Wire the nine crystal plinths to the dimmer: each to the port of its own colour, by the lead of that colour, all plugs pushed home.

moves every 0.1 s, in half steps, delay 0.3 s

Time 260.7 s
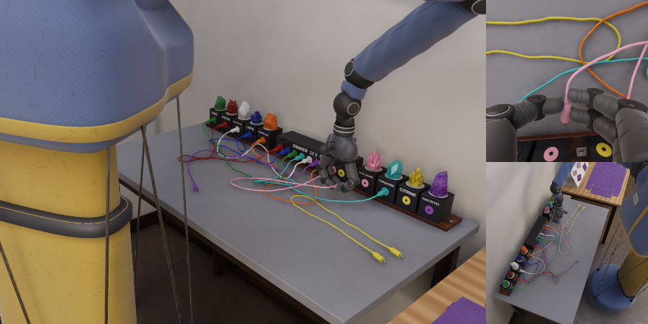C524 R572663586498600503444497583004t500485658i515509660m485513660e614510509

R540556515507490508500m500481489
R523552522504496503500
R509536516
R502522508
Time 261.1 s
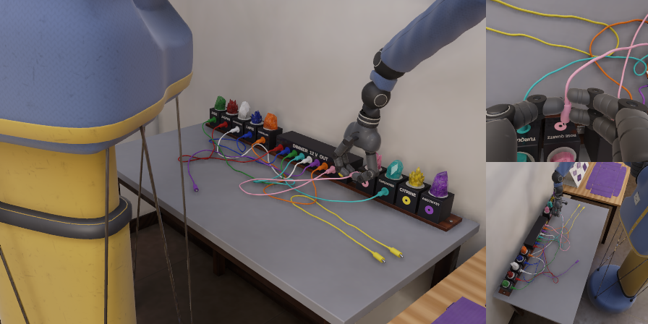C524 R582657584486598511434482573004t500485658i515509660m485513660e615505492

R498508501t500521486i500482489
R497500499t500518489i500484491m500484491
Rt500516490i500486492m500486492
hold
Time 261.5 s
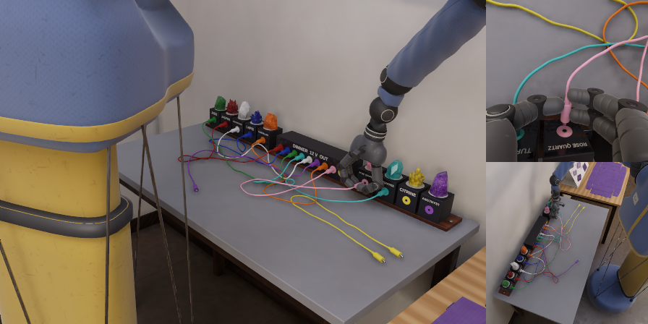C524 R586667588484598512433480572003t500485658i515509660m485513660e615509497

hold
R502498504503498496500
R506496506506496494500
R509496509
